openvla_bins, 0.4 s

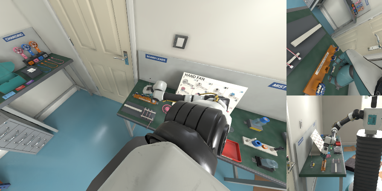R 44 1 848, 15 39 91, -92 -29 27, 17, tips 15 24 124, 15 69 125, 6 44 69, -10 41 62, -22 39 56. Base. Head -48 52. Camera 1540, 0 -61 -79

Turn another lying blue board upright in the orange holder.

128 127 129 74 111 140 5 128 128 128 128 128 128 128 128 128 128 128 128 128 128 128 128 128 128 128 128
